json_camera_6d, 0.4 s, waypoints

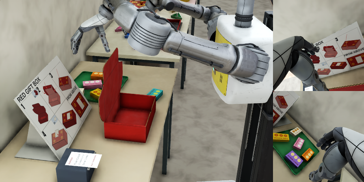R -11 -305 1921, -15 89 42, -98 -9 -15, 75, tips 11 5 134, 25 96 136, 6 97 135, -11 97 131. L -173 -163 1414, 0 89 46, 100 -3 5, 104, tips 9 10 133, 25 -112 135, 6 -113 135, -11 -113 131. Base. Camera 895, 0 -89 -46
{"right": {"position": [-0.011, -0.305, 1.921], "rotation": [0.101, 0.440, -0.892, -0.984, -0.087, -0.155], "gripper": 0.075, "thumb": [0.011, 0.005, 0.134], "index": [0.025, 0.096, 0.136], "middle": [0.006, 0.097, 0.135], "ring": [-0.011, 0.097, 0.131]}, "left": {"position": [-0.173, -0.163, 1.414], "rotation": [-0.058, -0.460, 0.886, 0.998, -0.031, 0.050], "gripper": 0.104, "thumb": [0.009, 0.010, 0.133], "index": [0.025, -0.112, 0.135], "middle": [0.006, -0.113, 0.135], "ring": [-0.011, -0.113, 0.131]}, "base": [0.000, 0.000, 0.000]}

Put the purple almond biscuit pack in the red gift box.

{"right": {"position": [-0.053, -0.212, 1.944], "rotation": [0.100, 0.438, -0.893, -0.982, -0.100, -0.159], "gripper": 0.055, "thumb": [0.012, 0.016, 0.134], "index": [0.025, 0.090, 0.136], "middle": [0.006, 0.091, 0.135], "ring": [-0.011, 0.093, 0.131]}, "left": {"position": [-0.173, -0.163, 1.415], "rotation": [-0.058, -0.460, 0.886, 0.998, -0.032, 0.049], "gripper": 0.104, "thumb": [0.009, 0.010, 0.133], "index": [0.025, -0.112, 0.135], "middle": [0.006, -0.113, 0.135], "ring": [-0.011, -0.113, 0.131]}, "base": [0.000, -0.001, 0.000]}
